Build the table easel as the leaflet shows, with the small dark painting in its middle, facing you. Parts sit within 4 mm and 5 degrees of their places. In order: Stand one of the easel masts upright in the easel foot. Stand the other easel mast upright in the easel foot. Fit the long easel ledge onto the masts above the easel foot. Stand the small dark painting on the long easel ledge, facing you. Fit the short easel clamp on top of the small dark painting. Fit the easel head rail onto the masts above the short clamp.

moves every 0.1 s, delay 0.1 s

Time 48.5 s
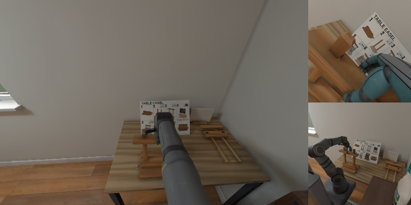C532 R505620343500599486493514599052t513506605i518571605m504571605e518557247

R500547492
R501547493
R501547493e501498513
R501546493
R501544493
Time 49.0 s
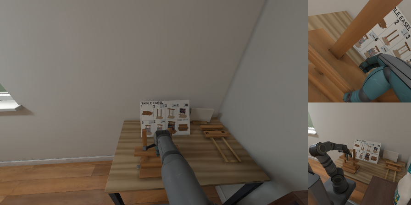C532 R505641340501599486493514599052t513506605i518571605m504571605e519556250

R501539494500500499500t500522497
R501530496
R501520497
R500513498
R500509499t500514499i500491499m500495499
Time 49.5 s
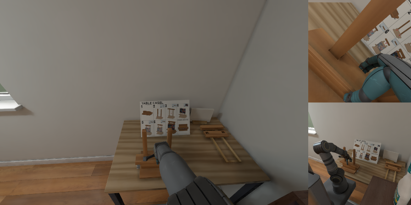C532 R505656337502599486493514599052t513506605i518571605m504572605e519556258

R500504500t500502500i500499500m500499500
Rt500499500i500501500m500501500
Rt500499500i500501500m500502500
Rt500498500i500502500m500502500
R501499501t500498500i500502500m500503500
Rt500493500i500508500m500507500
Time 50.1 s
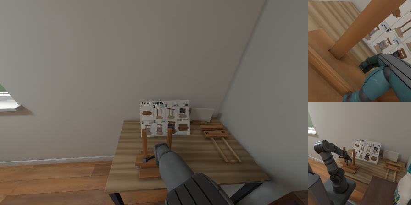C532 R505657337502599486493514599058t513503604i518574605m504574605e518556259

Rt500494500m500507500
hold
hold
R500494501
R500486502
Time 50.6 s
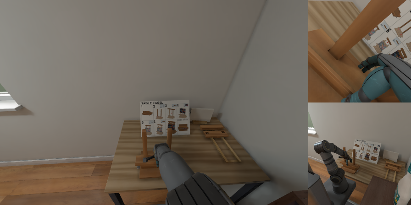C532 R505657337502599486493514599071t512497604i518581605m504581606e518556259

R501473504
R501461506
R501450508
R500443509
R500439509e495505480
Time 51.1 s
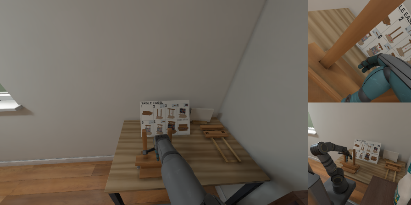C532 R505642339502599487493514599071t512497604i518581605m504581606e519556252

R500438509e494504486
R501439510e496503493
R503440511i499499500e499500500
R508443517500500499500t500506500i499493500m500494500e503497509
R515446523501500498500t500512500i500487500m500489500
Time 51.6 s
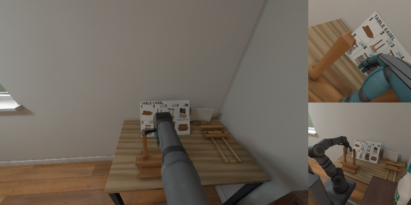C532 R505615344502599487493514599071t512497604i518580605m504581606e518557247

R523454531502501497500t500512500i500487500m500488500
R530461536503501497500t500511500i500489500m500488500
R535473540504501497500t500504500i500495500m500495500
R539487542504501496500t500504500i500497500m500495500
R541502543505502496500t500503500
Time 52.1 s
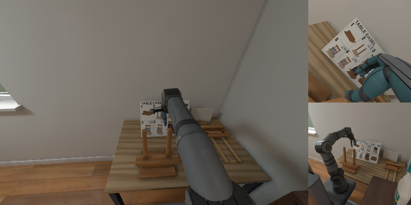C532 R516597358506599490495510599042t513511605i518565605m504566606e525554258

R541515542505502497500t500504500
R539524540505501497500i500497500m500498500
R537532537505501497500t501509499i500493499m500496499
R534538535505500497500t500501500i501500500m500500499
R532542532505501498500t500499500i500502500m500501500
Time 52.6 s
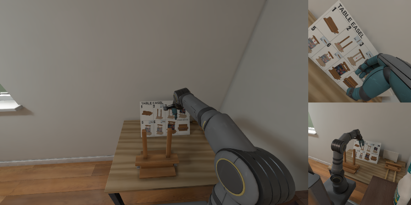C532 R534605376511599497498504600030t513518604i518560605m504562605e545554273

R528542527504500498500
R524539523504500498500
R517532517503500498500
R512523512
R507514507
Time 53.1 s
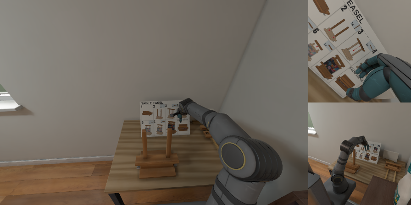C532 R545622387514599502498498600035t513515604i518563605m504563605e554559284

R504506503501500500500
hold
hold
R500500500
hold
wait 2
